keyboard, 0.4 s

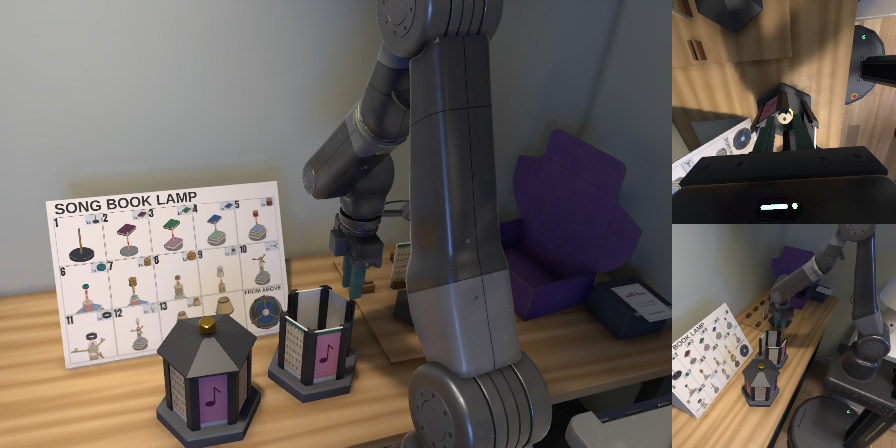R 82 648 870, 0 100 -1, 33 -1 -94, 24. Base. Camera 1633, 4 52 86, 100 -8 0

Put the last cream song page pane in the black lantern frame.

> d40 r3 w75 i1
